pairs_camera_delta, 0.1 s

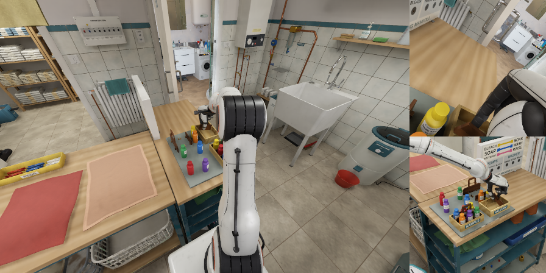R -13 -75 984, -7 71 70, -33 -68 65, 6, tips 21 47 177, 22 86 179, 9 61 104, -14 57 91, -31 57 82. Base. Camera 670, 0 -76 -65

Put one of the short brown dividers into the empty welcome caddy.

position x=+2 y=-5 z=-4 rotation rx=+0.4 ry=-1.3 rz=+1.5 grip=+1 thumb thumb_x=+0 thumb_y=+0 thumb_z=+0 index index_x=+0 index_y=+0 index_z=+0 middle middle_x=+0 middle_y=+0 middle_z=+0 ring ring_x=+0 ring_y=+0 ring_z=+3 little little_x=+0 little_y=-1 little_z=+2 | base forward=+0 left=+0 turn_left=+0.0
